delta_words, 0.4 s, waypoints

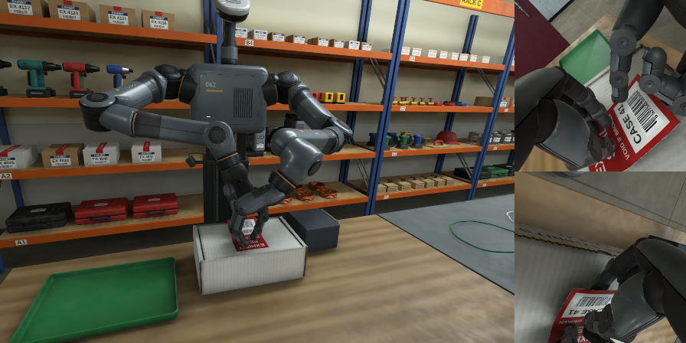R -27 322 642, 23 64 -74, 37 64 67, 7, tips 17 30 124, 25 62 125, 6 44 75, -13 40 66. L -8 336 586, -6 100 1, 96 5 29, 11, tips 17 -33 123, 25 -61 125, 6 -61 124, -14 -61 121. Base. Camera 439, 1 29 96, 100 -4 0

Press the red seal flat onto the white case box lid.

R left 1 down 1 away 2 tipaway 0 close 1t500500500i500499500m500500500r500500500 L right 0 open 1t500500500i500500500m500500500r500500500 B500500500
